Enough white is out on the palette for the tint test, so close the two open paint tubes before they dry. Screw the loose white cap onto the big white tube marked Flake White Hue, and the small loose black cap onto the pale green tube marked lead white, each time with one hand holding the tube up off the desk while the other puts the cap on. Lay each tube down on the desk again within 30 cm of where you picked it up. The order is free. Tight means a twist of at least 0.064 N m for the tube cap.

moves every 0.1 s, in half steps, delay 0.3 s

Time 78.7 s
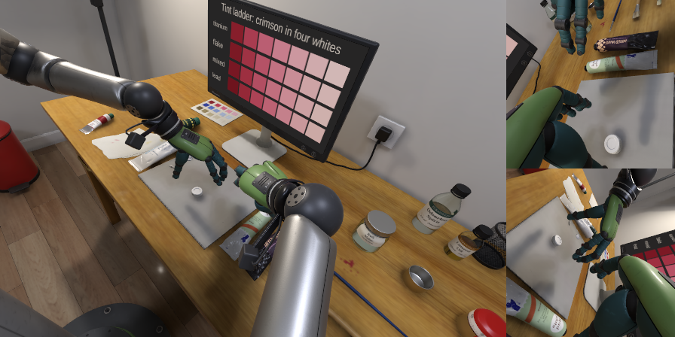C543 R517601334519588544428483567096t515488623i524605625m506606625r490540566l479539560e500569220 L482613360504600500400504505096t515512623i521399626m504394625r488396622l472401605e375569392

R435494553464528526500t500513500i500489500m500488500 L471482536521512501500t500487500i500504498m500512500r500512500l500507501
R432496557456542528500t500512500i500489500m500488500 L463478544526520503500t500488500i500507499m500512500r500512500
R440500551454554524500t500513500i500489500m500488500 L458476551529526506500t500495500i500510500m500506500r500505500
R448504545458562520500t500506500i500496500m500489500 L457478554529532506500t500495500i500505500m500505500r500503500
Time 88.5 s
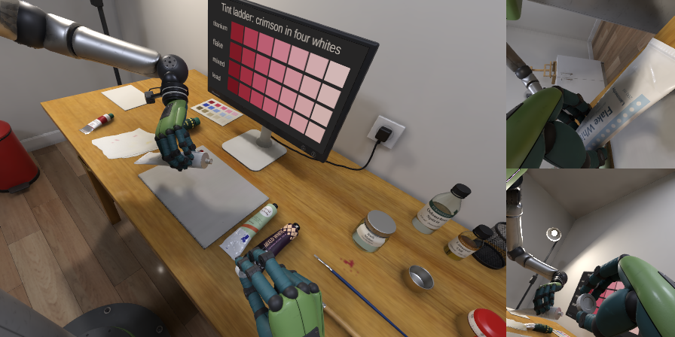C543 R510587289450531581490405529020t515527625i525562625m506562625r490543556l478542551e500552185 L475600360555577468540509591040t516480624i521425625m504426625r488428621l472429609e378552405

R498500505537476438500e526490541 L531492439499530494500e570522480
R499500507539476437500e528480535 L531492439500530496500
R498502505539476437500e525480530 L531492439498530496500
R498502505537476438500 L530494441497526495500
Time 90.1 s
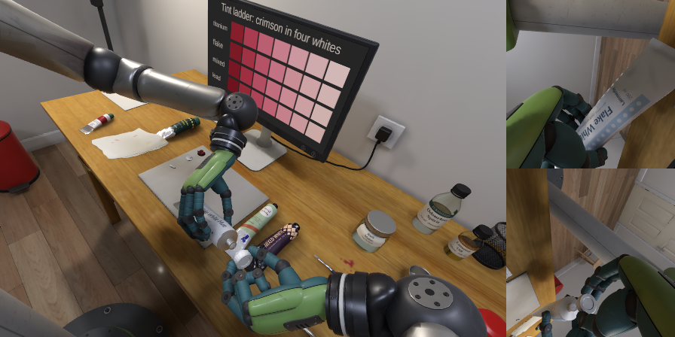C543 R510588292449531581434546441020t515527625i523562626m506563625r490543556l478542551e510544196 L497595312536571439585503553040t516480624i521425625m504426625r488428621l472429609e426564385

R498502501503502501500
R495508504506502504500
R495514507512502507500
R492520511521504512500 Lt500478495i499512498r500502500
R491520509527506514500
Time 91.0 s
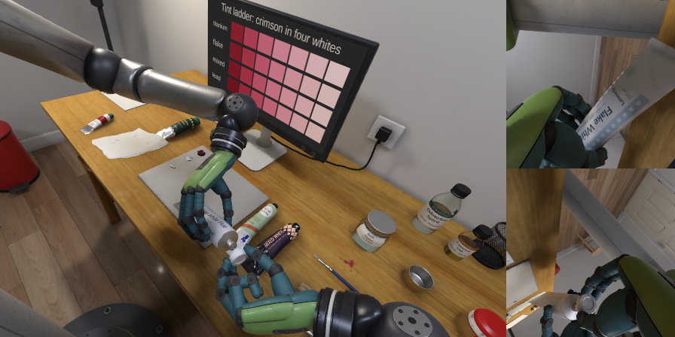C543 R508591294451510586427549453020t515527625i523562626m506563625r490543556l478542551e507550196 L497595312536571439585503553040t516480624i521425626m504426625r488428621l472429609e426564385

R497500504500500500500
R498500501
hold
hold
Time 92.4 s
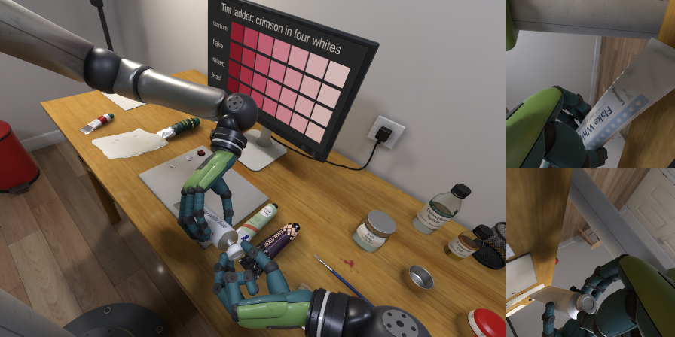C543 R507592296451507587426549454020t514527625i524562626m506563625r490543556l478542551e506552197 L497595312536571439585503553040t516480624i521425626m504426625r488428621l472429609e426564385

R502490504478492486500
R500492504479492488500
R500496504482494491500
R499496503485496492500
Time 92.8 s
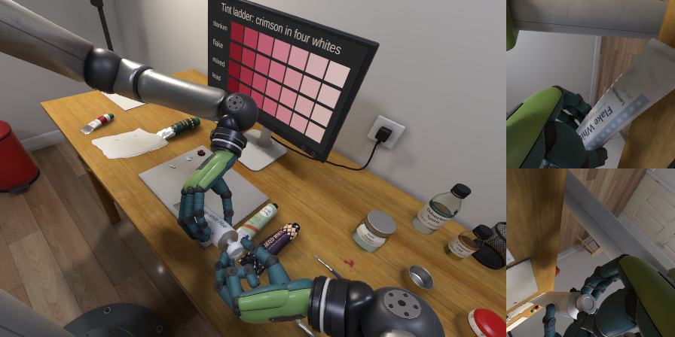C543 R507591297448521583431548445020t514527625i524562626m506563625r490543556l478542551e510547199 L497595312536571439585503553040t516480624i521425626m504426625r488428621l472429609e426564385

R497498504486496493500
R498498505488496493500
R499498503491498495500
R500498500495498498500 L500498500
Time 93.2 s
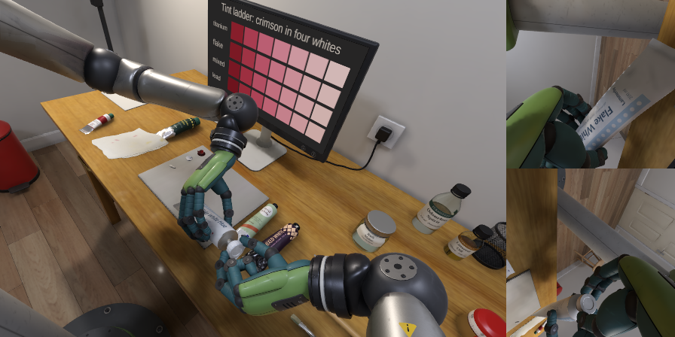C543 R507591297447533578436546438020t514527625i524562626m506563625r490543556l478542551e512545201 L497595312536571439585503553040t516480624i521425626m504426625r488428621l472429609e426564385

R498500501497498499500
hold
hold
hold
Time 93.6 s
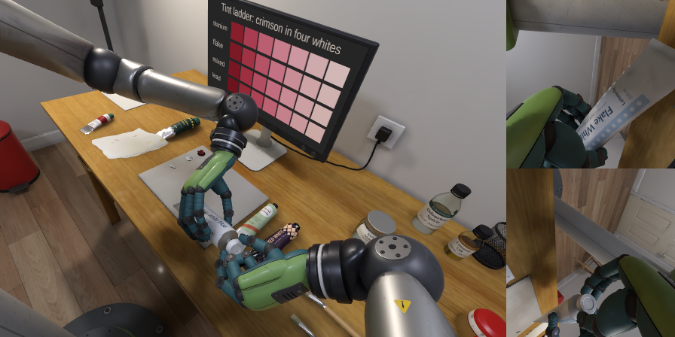C543 R506591298447539575439543434020t514527625i524562626m506563625r490543556l478542551e513544204 L497595312536571439585503553040t516480624i521425626m504426625r488428621l472429609e426564385

R499502503t503516496i498490497
R495502504
R495504507
R495504507499502503500
R495502504490506516500
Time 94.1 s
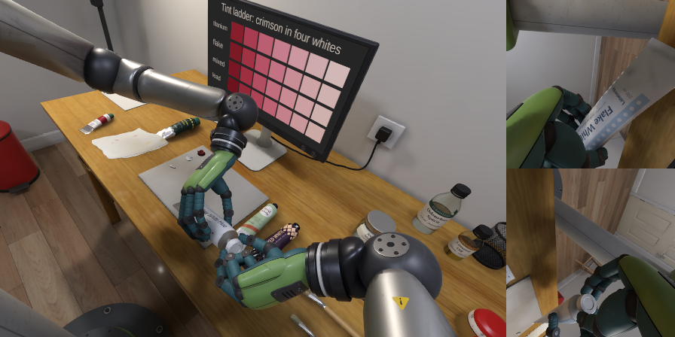C543 R506591298447539575439544434020t515527625i524562626m506562625r490543556l478542551e513544204 L497595313536571439585503553039t517480624i521425626m504426625r488428621l472429609e426564385

R495500504479512530500 Lt497478494i500512497m500506499
R495502504466520549500
R497502504456528565500
R499500503452530572500
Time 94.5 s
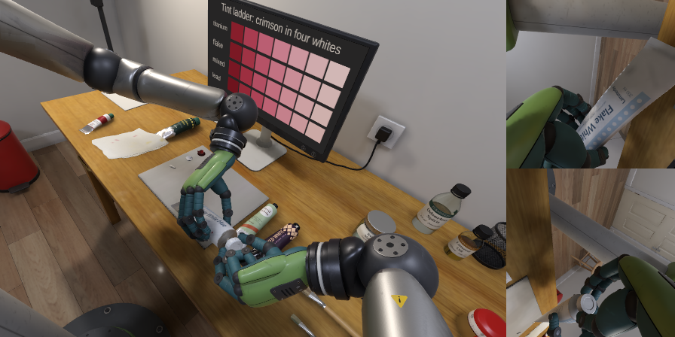C543 R506591298446539575433535434020t515527625i524562626m506562625r490543556l478542551e513544205 L496595313535571439585503553039t518480624i521425626m505426625r488428621l472429609e426564385

R499500503452530572500
R501500502452530572500
R501500502450532572500
R500502500450532572500e483522484
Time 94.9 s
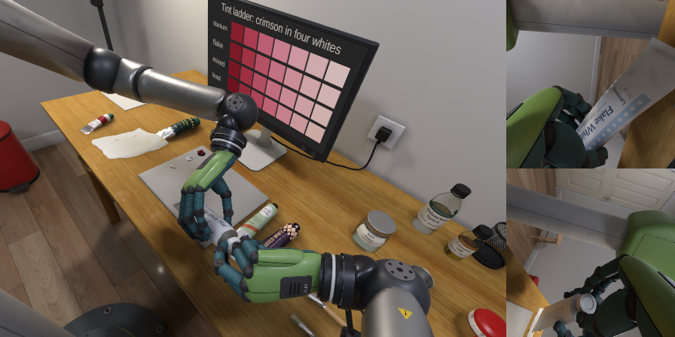C543 R506591299443537573418479447020t515527625i524562626m506562625r490543556l478542551e513549211 L497595313536571439585503553039t517480624i521425625m504425625r488428622l472429609e426564385

R500502500450532572500
R501502502452532572500
R501502502452532572500
R500502500450532572500
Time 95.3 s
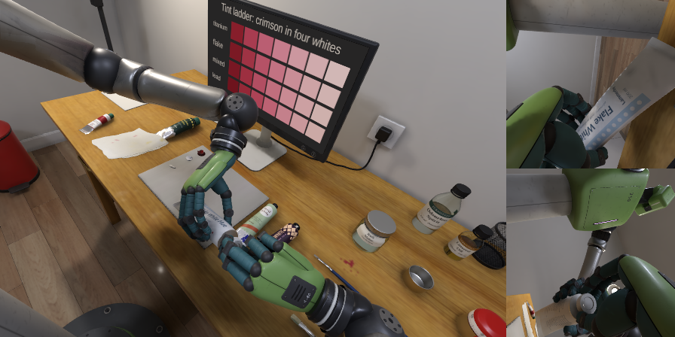C543 R506591299441534573436425484020t515527625i524562626m506562625r490543556l478542551e509555211 L497595313536571439585503553039t517480624i521425625m504425625r488428622l472429609e426564385

R500502500451530570500
R500502500451530570500
R500502500452532572500
R500502500451532570500
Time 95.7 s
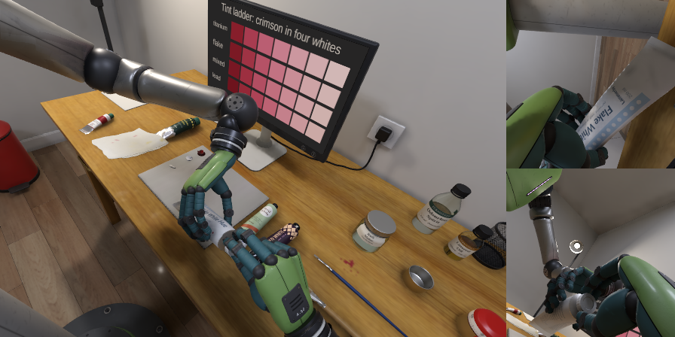C543 R506591299441530575485405527020t515527625i524562626m506562625r490543556l478542551e504558200 L497595313536571439585503553039t517480624i521425625m504425625r488428622l472429609e426564385

R500502500451532570500e484462439
R500502500451532570500 Lt497478494r500502500
R500502500451532570500
R500502500450530568500
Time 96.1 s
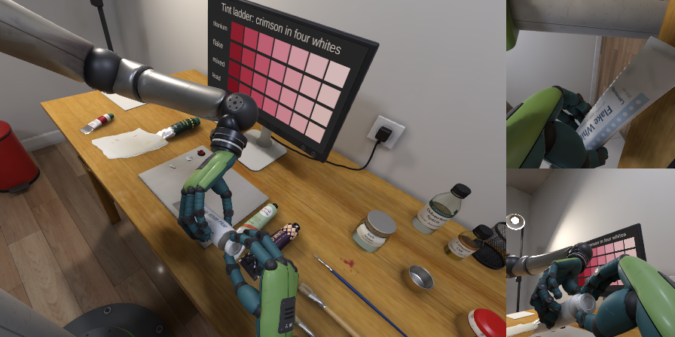C543 R506591299444527578548434558020t515527625i524562626m506562625r490543556l478542551e498552183 L497595313536571439585503553039t517480624i521425625m504426625r488428622l472429609e426564385

R501502502451530570500
R501502502451532570500
R500502500450530568500
R499502498450530571500
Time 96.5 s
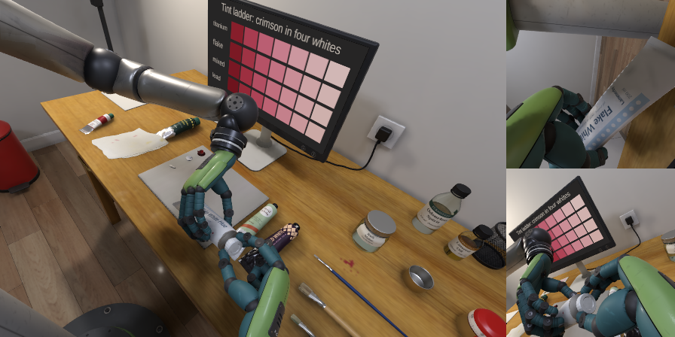C543 R506591299447528580580485558020t515527625i524562626m506562625r490543556l478542551e496545175 L497595313536571439585503553039t516480624i521425625m504426625r488428622l472429609e426564385

R500500500451530570500
R501500502451530570500
R502500504449530569500
R502500504449530569500e539498545
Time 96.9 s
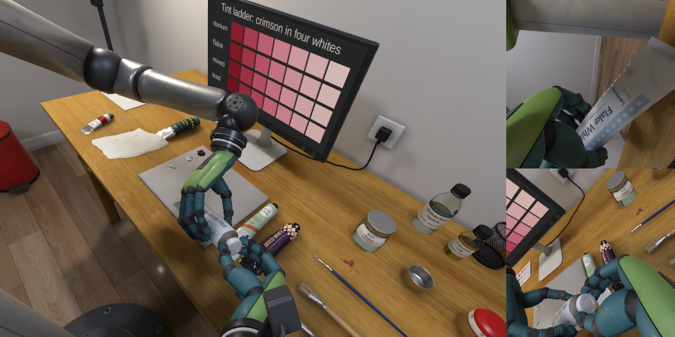C543 R506591299450530581582547533020t515527625i524562626m506562625r490543556l478542551e495541171 L497595313536571439585503553039t516480624i521425625m504426625r488428622l472429609e426564385

R502500504452528567500e542498551
R502500504462522556500t501516496
R502500504472516540500
R502500504484510521500
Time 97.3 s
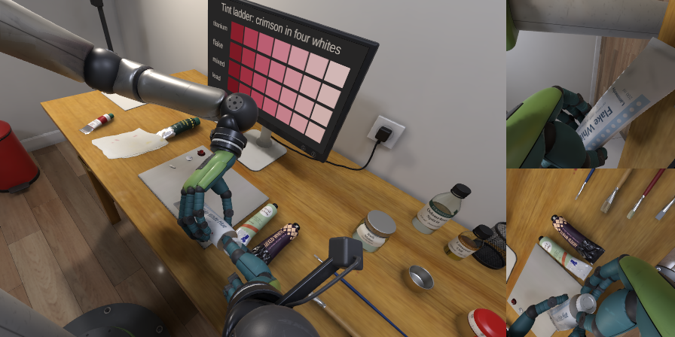C543 R505591298452535580542590486020t515527625i524562626m506562625r490543556l478542551e502541180 L497595312536571439585503553039t516480624i521425625m504425625r488428622l472429609e426564385

hold
R502502504
hold
Rt502512497i499492497m500496498
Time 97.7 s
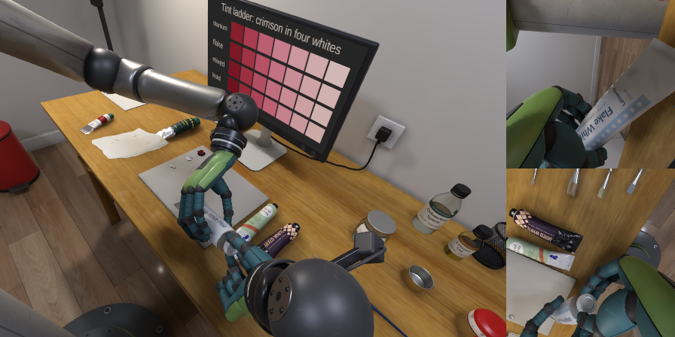C543 R505591298451537579523593471020t514527625i524562626m506562625r490543556l478542551e505541185 L497595313536571439585503553039t515480624i521425625m504425625r488428622l472429609e426564385

Rt501504499i500497499m500499499
Rt500499500i500501500m500501500
Rt500499500i499502500m500501500
Rt500499500i499502500m500502500
Rt500498500i500502500m500503500
Rt500495500i500507500m500507500r500499501l500499501
Rt501493500i500509500m500509500r500497503
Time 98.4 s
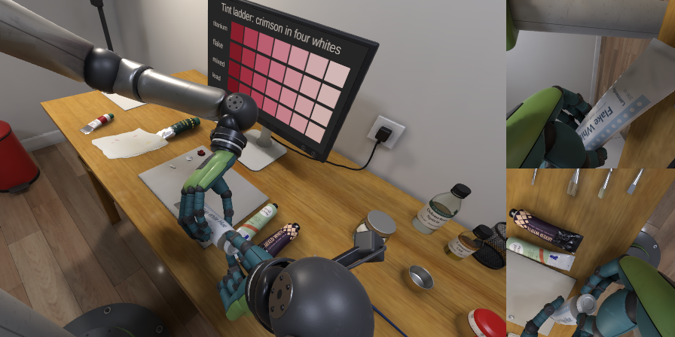C543 R505591299451537579523593471024t514525625i524564626m506564625r490543556l478542551e505541185 L497595313536571439585503553039t515480624i521425625m504425625r487428622l472429609e426564385

Rt501496500m500506500r500498506l500499504
Rt501500500l501499504
R500500500503498496500r500500503l501499506
R501500497514492482500r500500502
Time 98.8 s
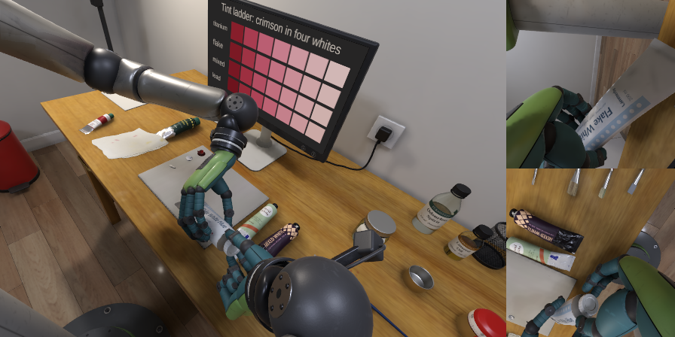C543 R505591299451537579523593471035t514520625i524570626m506571625r490541557l478541551e505541185 L497595312536571439585503553039t515480624i521425625m504425625r487427622l472429609e426564385

R503500496525484464500r500500502l500499504
R504500498540474441500r500500502l500500502
R502502499554468423500r500500502
R499500498559464414500r500500502e459498451
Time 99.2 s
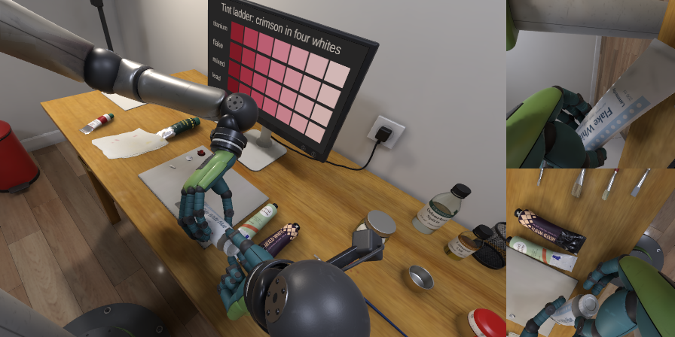C543 R506592299451536580533592479038t515520625i524573626m506573625r490540563l479539558e503541181 L497595312536571439585503553039t515480624i521425625m504425625r487427622l472429609e426564385

R500498500559464414500e468500466 Lt500478495i499511498r500504499
R500500500559464414500
R502500499561464413500
R503500501561464413500
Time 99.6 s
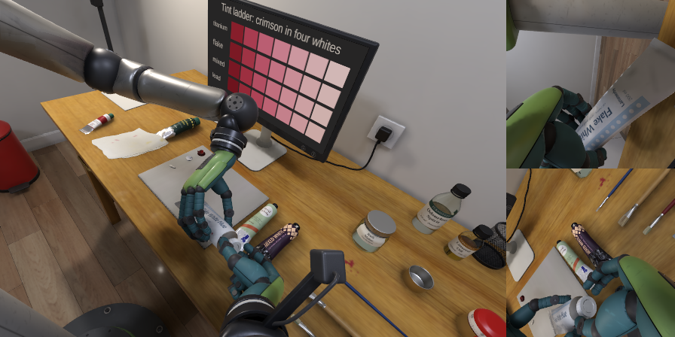C543 R506592299451532581573565518038t515520625i524573626m506573625r490540565l478539560e497541173 L497595312536571439585503553039t515480624i521425625m504425625r487427622l472429609e426564385

R501500502559464414500
R498500501560464416500
R500498500560462416500
R500498500560462416500
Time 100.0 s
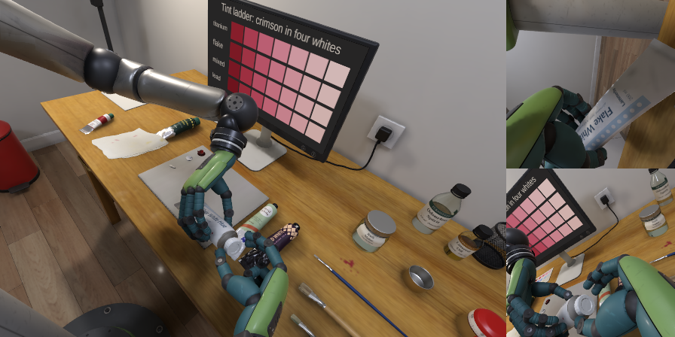C543 R506591299448529580580484558038t515520625i524573626m506573625r490540566l479539560e497544176 L497595312536571439585503553040t515480624i521425625m504425625r487428622l472429609e426564385

R498498501560462416500
R498498501558464417500
R498496501560462416500
R498496501560462416500
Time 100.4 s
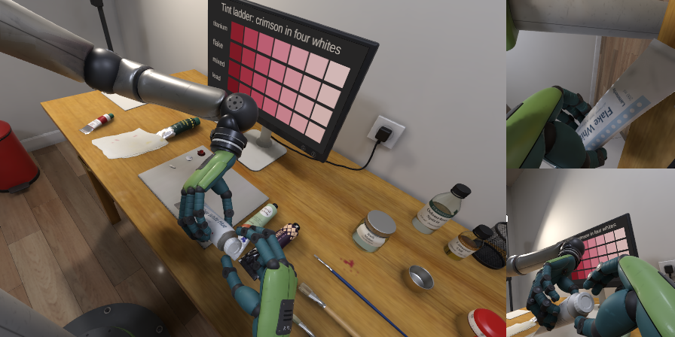C543 R506591299444529578538425555038t515520625i524573626m506573625r490540566l479539560e500552186 L497595312536571439585503553040t515480624i521425625m504425625r487428622l472429609e426564385

R499496503559462414500
R501496502559462414500
R500496500559462414500e531472547
R500496500561462413500e530462530 Lt501478494
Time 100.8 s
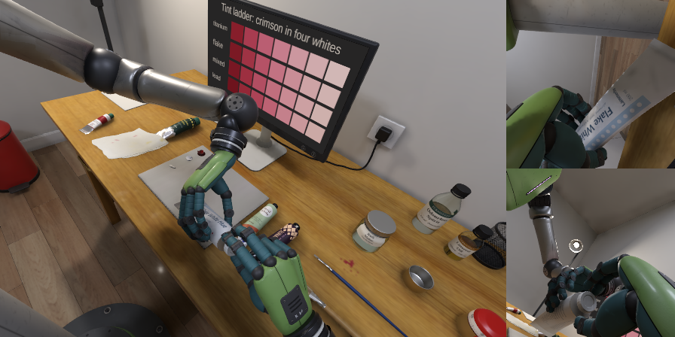C543 R506591299442531575470406516038t515520625i524573626m506573625r490540566l479539560e505557202 L497595312536571439585503553040t515480624i521425625m504425625r487428622l472429609e426564385

R498496501559462414500
R498498501557462415500
R500500500555464416500
R500500500547470431500
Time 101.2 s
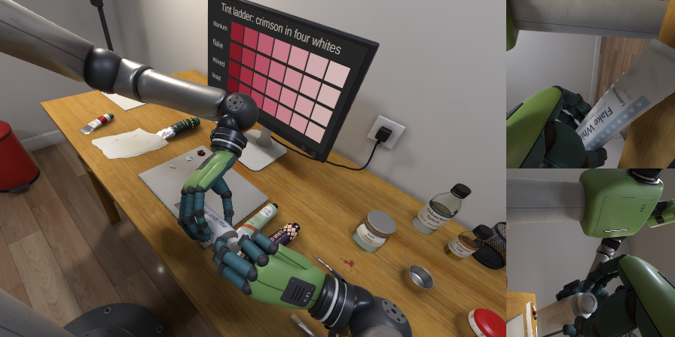C543 R506591299443536574420456459038t515520625i524573626m506573625r490540566l479539560e512550212 L497595312536571439585503553039t516480624i521425625m504425625r487428622l472429609e426564385

R499498498534478451500
R500500500517490474500
hold
R500500500500500500500
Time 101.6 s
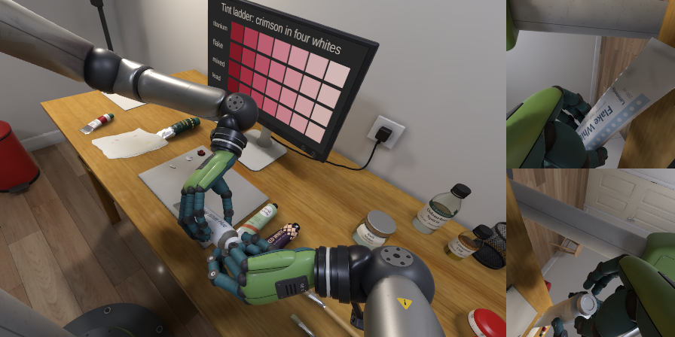C543 R505591299445538574425517436038t515520625i524573626m506573625r490540566l479539560e514545208 L497595312536571439585503553039t516480624i521425625m504425625r487428622l472429609e426564385

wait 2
R499500503502498504500
R498500505505498506500t500504500i500497500m500498500
Rt500506500i500494500m500495500
Rt500506500 Lt499478495r501503500
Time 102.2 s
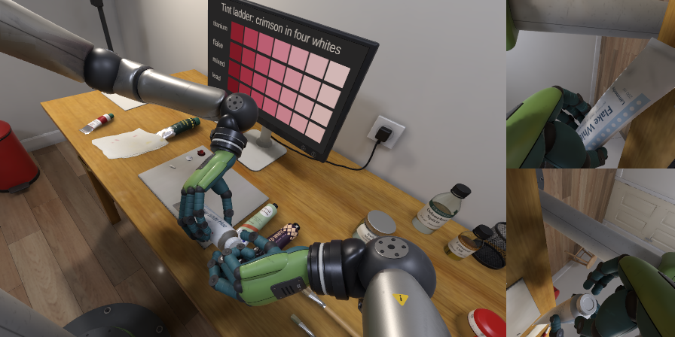C543 R505591299446539575431530434038t515520625i524573626m506573625r490540566l479539560e514544207 L497595312536571439585503553039t516480624i521425625m504425625r487428622l472429609e426564385

Rt500506500i500494500m500495500
Rt500505500i500494500m500495500
Rt500501500i500494500m500495500
Ri500499499m500495500
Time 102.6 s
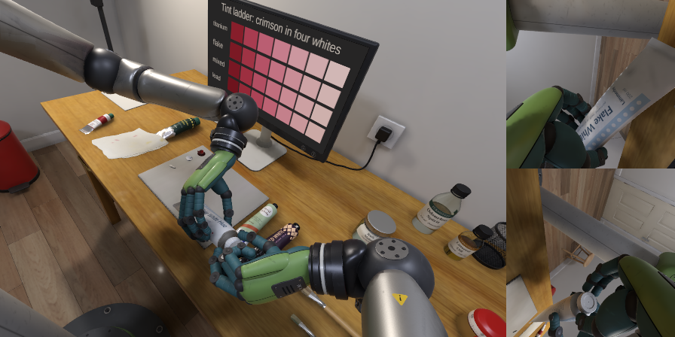C543 R505591299445536575431530435028t515525625i524568626m506569625r490540566l479539560e514545207 L497595312536571439585503553039t516480624i521425625m504425625r487428622l472429609e426564385

Rt500505499i500497499m500499500
Rt501512497i499495499m500498499r500500499l500500499
Rt501514496i499493498m500497498r500500497l501500497
Ri499493498m500496498
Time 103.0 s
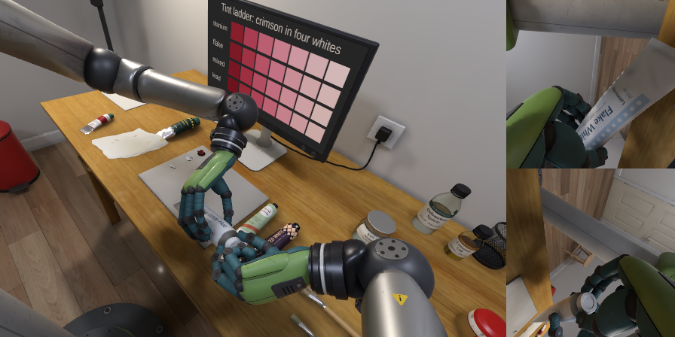C543 R505591299445536575431530435023t515526625i524564626m506564626r490540566l479539560e514545207 L497595313536571439585503553040t516480624i521425625m504425625r488428622l472429609e426564385

Rt501512497m500495498r500500497l501501497
Rr500500497
Rl500500498
Rr500500497l500500498
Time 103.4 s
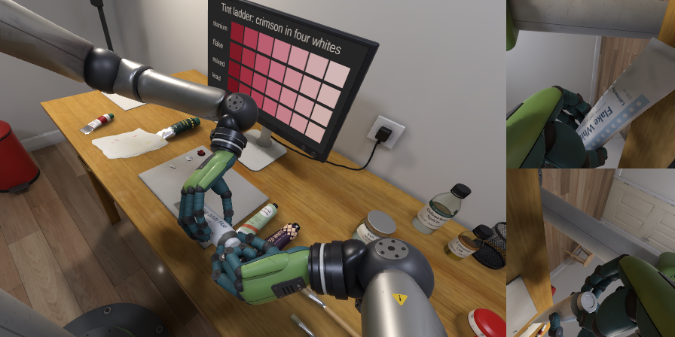C543 R505591299445536575430530435020t515529624i524564626m506564625r490540563l479540557e514545207 L497595312536571439585503553040t516480624i521425625m504425625r488428622l472429609e426564385

R500500500499500503500
R500500500490506516500r500501497l500501498
R499502498477514531500
R499502498464522550500
R500500500453528564500r500501499l500501498
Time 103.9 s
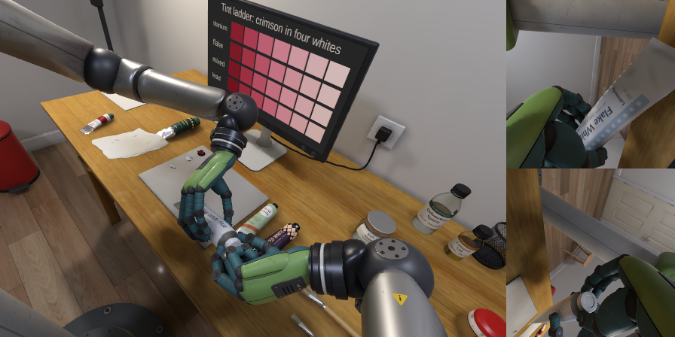C543 R505591299444535575430528435020t515529624i524564626m506564625r490540559l479540554e514546208 L497595312536571439585503553040t516480624i521425625m504425625r488428622l472429609e426564385

R498500501450530571500
R497502499449530573500t503514497i498492498m500494498r499501499
R499500498449530573500t503515496r499501499e486522493
R500500500449532573500t503516496i498492498m500493498r499502499
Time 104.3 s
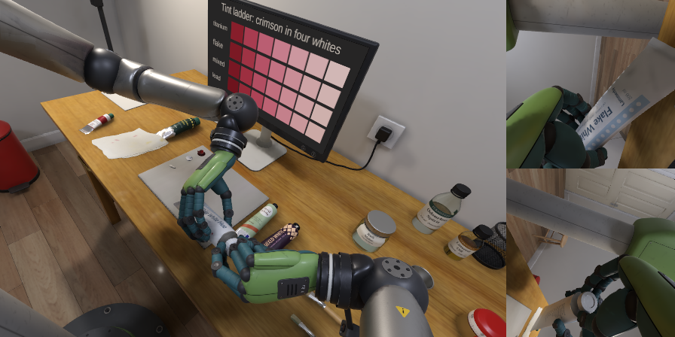C543 R505591299443535575418478448020t514529624i524564626m506564625r490541557l478542552e512551212 L497595312536571439585503552040t516480624i521425625m504425625r488428622l472429609e426564385

R500502500449532573500
R499502498448532572500r500501500
R497500499448532572500
R497498499449532573500
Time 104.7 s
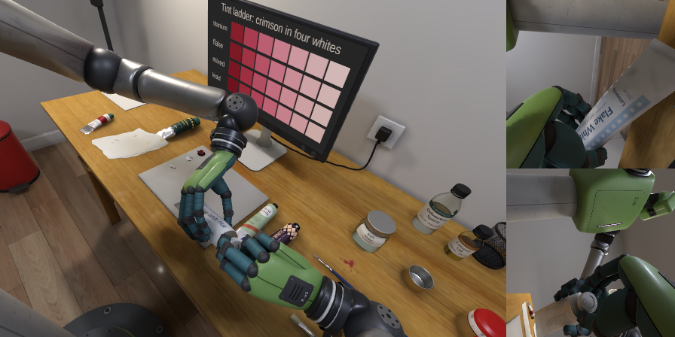C543 R505591299442533574434428481020t514528625i524564626m506564625r490542556l478542551e509555210 L497595312536571439585503552039t515480624i521425625m504425625r488428622l472429609e426564385

R497500499449532573500
R498500501448532572500e481476432
R497500499446532572500
R499498498446532572500
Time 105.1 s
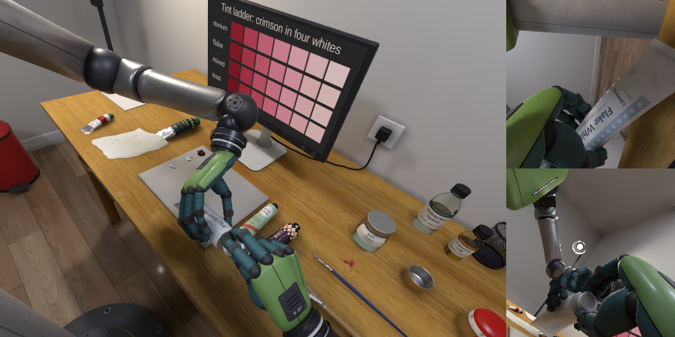C543 R505591299442531576489405530020t514529625i524564626m506564625r490543556l478542551e503556195 L497595312536570439585503552040t515480624i521425625m504425625r488428622l472429609e426564385

R497498499448532572500
R498498501448532572500
R498498501448530572500
R500498500448530572500
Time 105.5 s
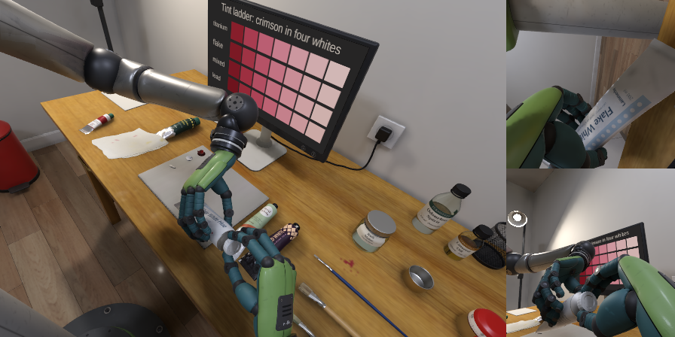C543 R505591299443530577547435560020t515529625i524564626m506564625r490543556l478542551e499549182 L497595312536570439585503553040t516480624i521425625m504425625r488428622l472429609e426564385

R500498500448532572500
R500498500447530570500
R500500500447530570500
R501500502448532572500
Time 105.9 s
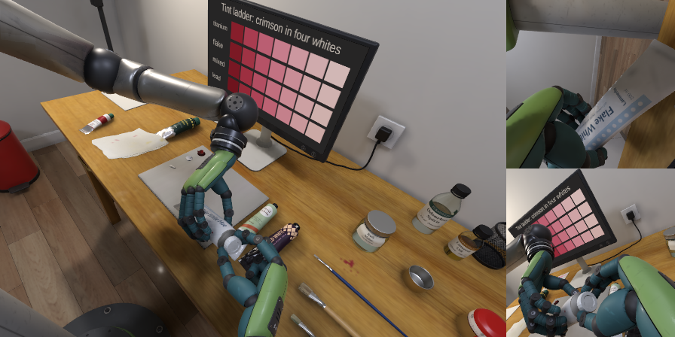C543 R505591300445529578579488560020t515529625i524564626m506564625r490543556l478542551e498542175 L497595312536570439585503553040t516480624i521425625m504425625r488428622l472429609e426564385

R500500500448530572500
R500500500448528572500
R501500502447530574500t505516496m499493497
R501500502450530571500
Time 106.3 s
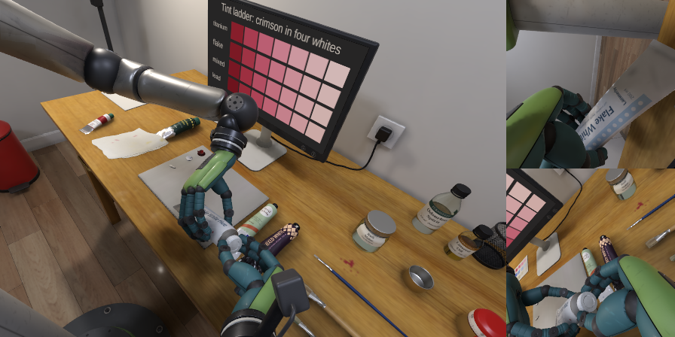C543 R505591300447531579576559527020t514529625i524564626m506564625r490543556l478542551e503532176 L497595312536571439585503553039t516480624i520425625m504426625r488428622l472429609e426564385

R501500502459522557500 Lt498478494m501506499r500504499
R501500502471516541500
R501500502484508521500t508515496i499490497
hold
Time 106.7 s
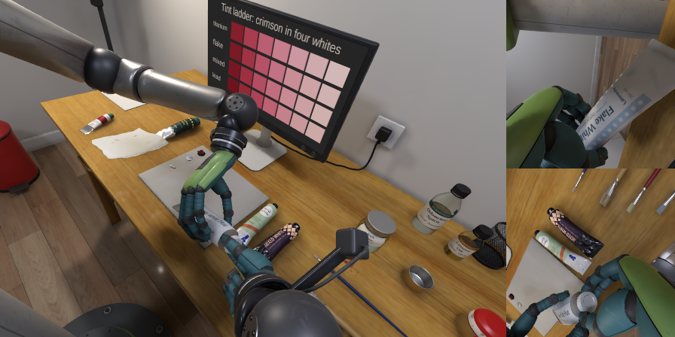C543 R505591299448533578541590489019t512530624i524564626m506563625r490543556l478542551e508530183 L497595312535571439585503553039t516480624i520425625m504426625r488428622l472429609e426564384

R503500501499500503500t510515496 L500498500502500499500
hold
hold
Rt511515496i497491497
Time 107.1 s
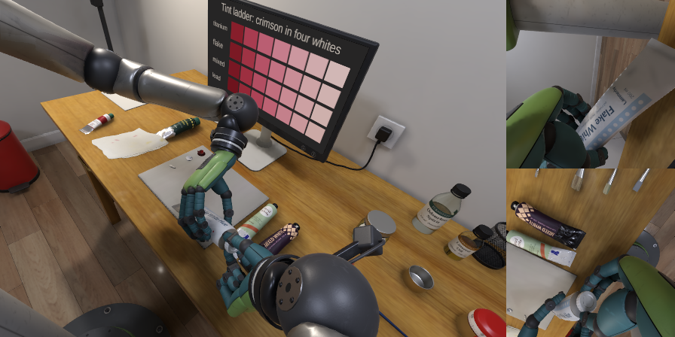C543 R505591300447535577522594473018t511530624i525563626m506563625r490543556l478542551e511530187 L497595313535571439585503553039t517480624i520425625m505426625r488429622l472429609e426564384

hold
hold
R502502499
Ri498489497m500497499 Lt496480495i500507499r500504499
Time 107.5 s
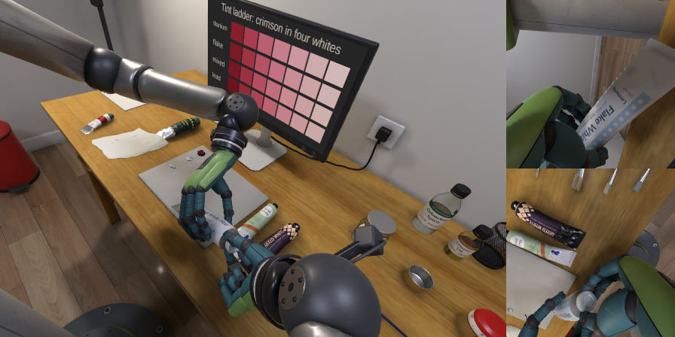C543 R505591300447534577522594473018t512530624i524564626m506563625r490543556l478542551e511530187 L497595313535571439585503553039t517480624i520425625m505426625r488429622l472429609e426564384

hold
hold
Rt503508498i499494498m500498499
Rt499500500i500500499m500499500 Lt495480494
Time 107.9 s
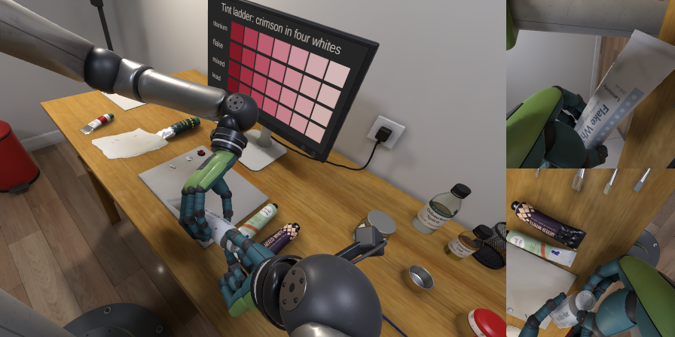C543 R505591300447534578522594474018t515529625i524565626m505561624r490543556l478542551e511530187 L497595312536571439585503553035t517478624i520428625m505427625r487429621l472429609e426564384

Rt500499500i500501500m500501500
Rt501499500i500502500m500502500
Rt501499500i500503500m500503500
Rt501498500i500503500m500503500
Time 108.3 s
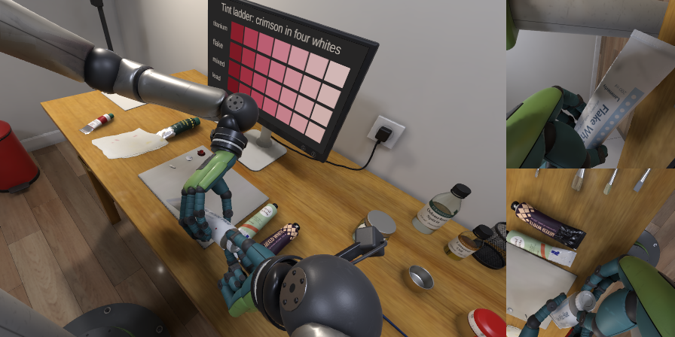C543 R505591300447534578521594473021t514528625i524565626m505562625r490543556l478542551e511530187 L497595312536571439585503553035t517477624i520428625m505427625r487429621l472429609e426564385

Rt502493499i500507500m500509500r500498503l500499503
Rt502491499i500507500m500509501r500499503
Rm501507501r500498506l501498506
Rt500498500r500499504l500499503
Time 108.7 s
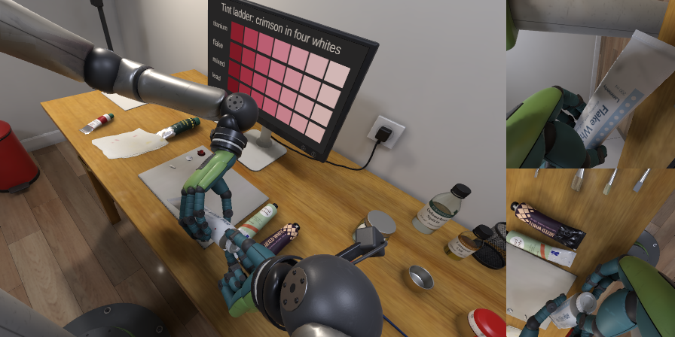C543 R505591300447534578521594473026t514525625i524568626m505564625r490543556l478542551e511530187 L497595312536571439585503553034t516477624i520428625m505427625r487428621l472429609e426564385

Rt499501500r500500504l500500503
Rm500501500r500500502l500500502
Rt499502500r500500502
R501498497t500501500i500499500r500500502
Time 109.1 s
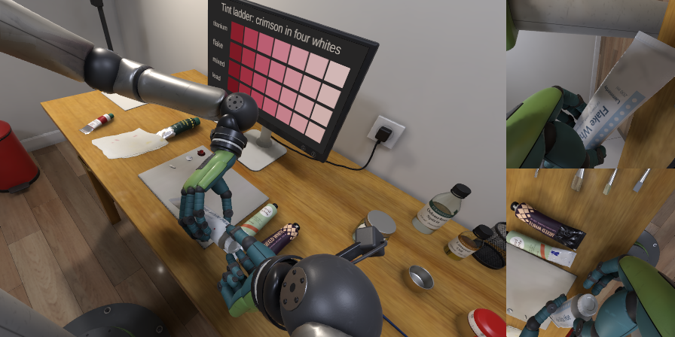C543 R505591300447534577521594473042t516517624i524575626m506573625r490541562l478540556e511530187 L497595312536571439585502553035t515477624i520428625m505427625r487428621l472429609e426564385

R503498496r500500502l501500501
R503498496
R504498494r500499501 L494500512
R504498494l500499501 L485500529
